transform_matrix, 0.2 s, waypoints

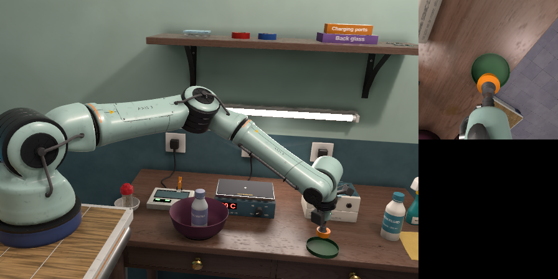R 573 -731 819, 14 -13 -98, -67 -74 0, 0. Camera -381 -483 1415, 94 9 -33, 11 -99 3
matrix: 0.727 -0.672 0.145 0.573 -0.659 -0.741 -0.131 -0.731 0.195 0.000 -0.981 0.819; gripper: 0.000

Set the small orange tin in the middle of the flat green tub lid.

matrix: 0.720 -0.678 0.147 0.573 -0.664 -0.735 -0.136 -0.735 0.200 0.001 -0.980 0.817
